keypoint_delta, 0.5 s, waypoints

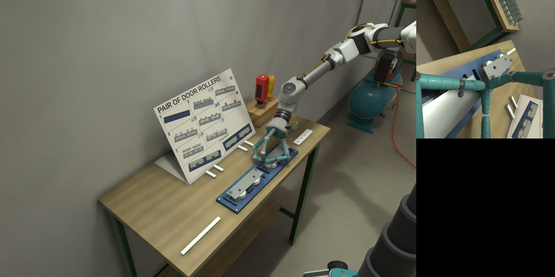R 182 759 849, -44 47 -77, -88 -41 25, 3, tips 0 -7 166, 8 4 168, -7 4 167. Base. Camera 801, -1 60 80, 100 1 0

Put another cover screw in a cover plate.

R501504500495498502503501499t500501500i496498498m501499499 B500500500
